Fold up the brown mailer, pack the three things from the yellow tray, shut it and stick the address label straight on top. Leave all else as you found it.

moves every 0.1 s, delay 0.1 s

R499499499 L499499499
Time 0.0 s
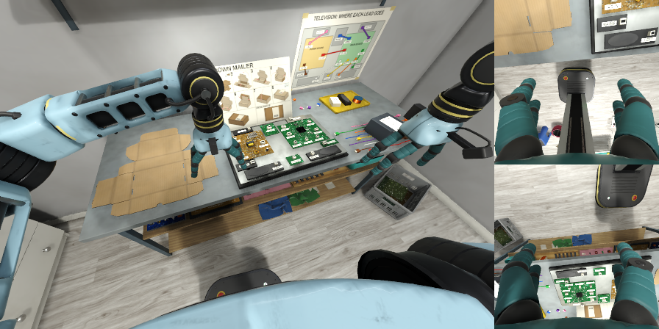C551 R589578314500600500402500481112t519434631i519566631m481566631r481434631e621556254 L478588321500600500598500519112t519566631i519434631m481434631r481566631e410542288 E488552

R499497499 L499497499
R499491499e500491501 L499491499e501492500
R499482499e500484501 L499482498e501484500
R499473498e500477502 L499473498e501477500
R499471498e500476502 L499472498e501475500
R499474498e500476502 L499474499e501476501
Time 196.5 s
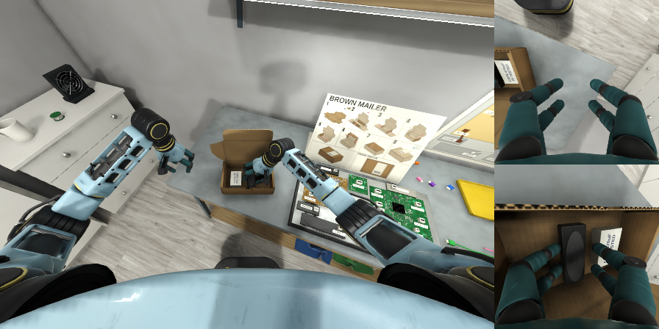C556 R502658341450586500414450501044t518470631i519530631m481530631r481470631e569606274 L437628337500600509400500502037t518527631i519473631m481473631r481527631e394592271 E500556

R493478499500500502500
R498462499500500482500
R503449499501500467500
R506447499501500462500
R506459500501501470500
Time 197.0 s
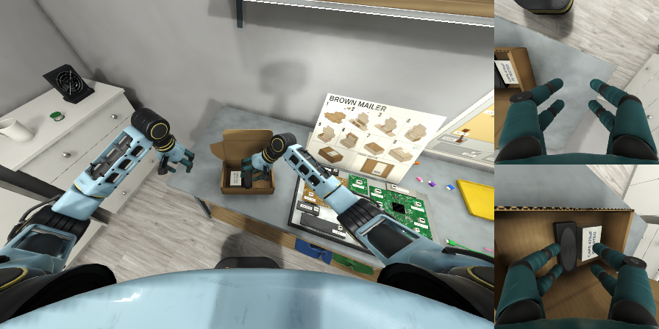C556 R501647341459591500409459500044t518470631i519530631m481530631r481470631e568601281 L436628337500600509400500502037t518527631i519473631m481473631r481527631e394592271 E500556

hold
R503489500
hold
hold
R501499499500500499500
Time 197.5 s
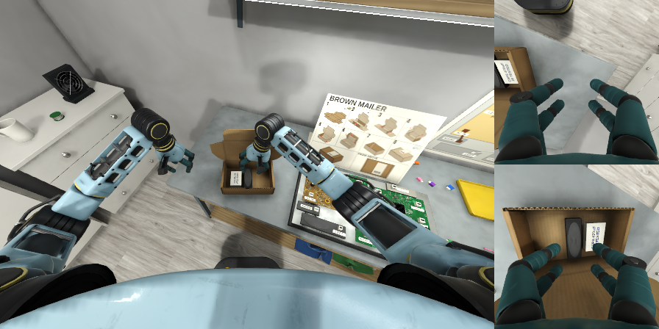C556 R503639341478598500402478501044t518470631i519530631m481530631r481470631e566597285 L437628337500600509400500502037t518527631i519473631m481473631r481527631e394592271 E500556

hold
B499499501
B497495502
B494490504
B490484506
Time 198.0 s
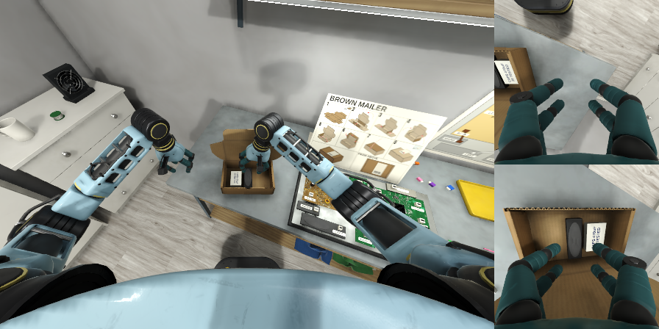C556 R503639341479598500402479501044t518470631i519530631m481530631r481470631e567597285 L437629337500600509400500502037t518527631i519473631m481473631r481527631e396592270 E500556

B487479508
B484474510
B480469512
B477465513
B475461515
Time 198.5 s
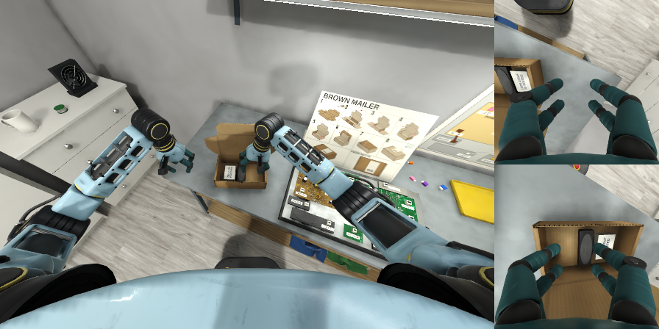C556 R503639341479598500402479501044t518470631i519530631m481530631r481470631e568597284 L437628336500600509400500502037t518527631i519473631m481473631r481527631e397592268 E500556

B473456517
B471452519
B469449520
B467446521
B465444522
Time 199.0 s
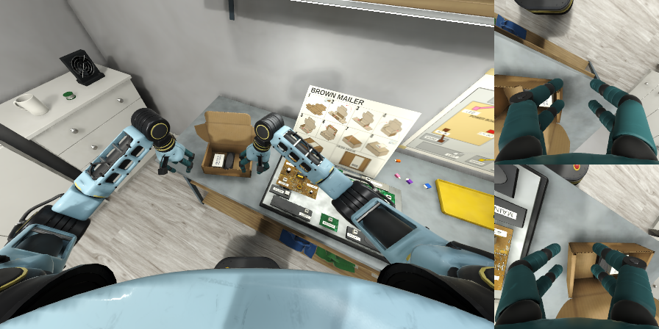C556 R503639341479598500402479501044t518470631i519530631m481530631r481470631e569597284 L437628337500600509400500502037t518527631i519473631m481473631r481527631e397592268 E500556

B464442522
B463440523
B463438524
B462438524
B462438523
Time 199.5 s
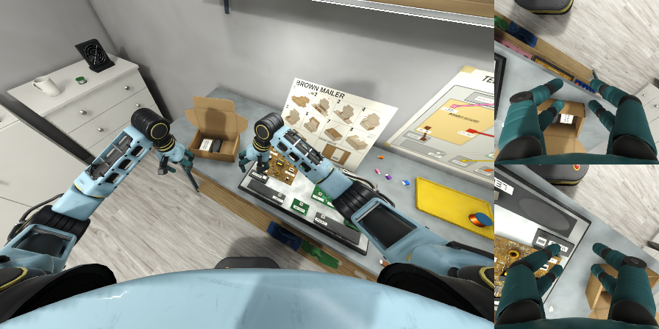C556 R503639341479598500402479501044t518470631i519530631m481530631r481470631e569597284 L437628337500600509400500502037t518527631i519473631m481473631r481527631e397592268 E500556

B462438523
B463439524
R501500499 B464441523
B465442522
B466444522
